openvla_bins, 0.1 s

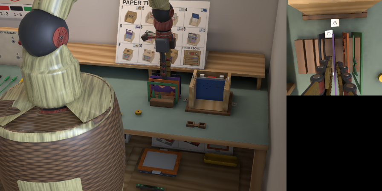R 92 -90 1651, 5 85 52, -25 51 -82, 8. Base. Camera 1708, -5 -85 -52

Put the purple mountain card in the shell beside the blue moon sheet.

128 129 128 128 128 128 22 128 128 128
